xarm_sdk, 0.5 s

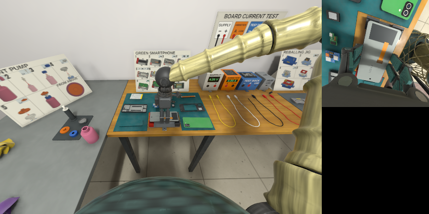R 542 -45 875, 0 0 -100, -100 4 0, 74. Head -3 43. Camera 133 -5 1320, 73 -4 -68, -5 -100 0
arm.set_servo_cartesian([541.8, -45.0, 875.1, 180.0, 0.0, -92.1])
arm.set_gripper_position(565)
head.move(-3.0, 43.0)

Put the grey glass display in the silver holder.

arm.set_servo_cartesian([542.2, -45.8, 869.9, 179.5, -0.1, -92.2])
arm.set_gripper_position(492)
